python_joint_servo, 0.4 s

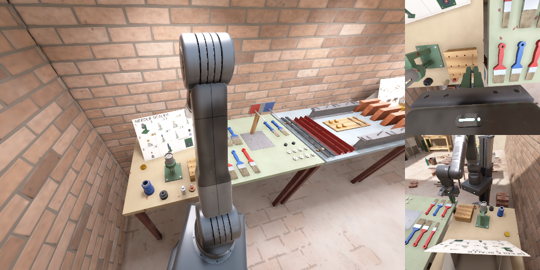R joints -24 30 99 -1 51 -1, 479 108 210, 2 -1 -100, 42 -91 1, 5. Torso joints 487. Base. Camera -85 17 768, 74 14 -66, 19 -98 0
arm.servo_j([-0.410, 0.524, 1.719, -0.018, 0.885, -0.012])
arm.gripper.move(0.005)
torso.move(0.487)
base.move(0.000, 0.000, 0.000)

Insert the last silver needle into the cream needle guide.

arm.servo_j([-0.449, 0.394, 1.647, -0.016, 1.089, 0.023])
arm.gripper.move(0.000)
